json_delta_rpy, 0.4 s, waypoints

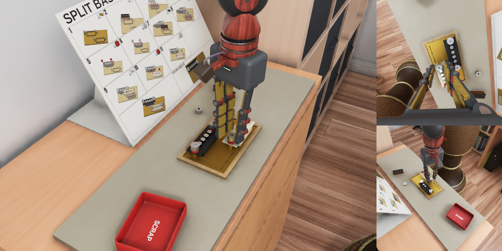R 598 208 848, -1 -1 -100, 89 -45 -1, 26. Camera 481 785 1335, 26 -73 -63, -94 -34 0

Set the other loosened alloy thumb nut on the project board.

{"arm": {"position": {"x": -0.3, "y": 0.7, "z": -0.3}, "rotation": {"roll": 0.4, "pitch": -0.2, "yaw": 28.0}, "grip": 0.06}}
